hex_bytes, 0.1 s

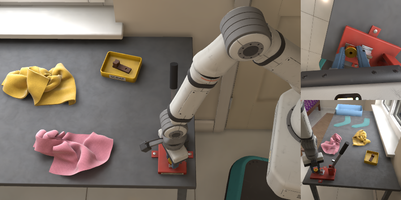R 41 1385 704, 0 100 0, -42 0 91, 26. Camera 1426, -2 83 56, 100 2 0

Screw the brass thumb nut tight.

800800800801800A8BFFF
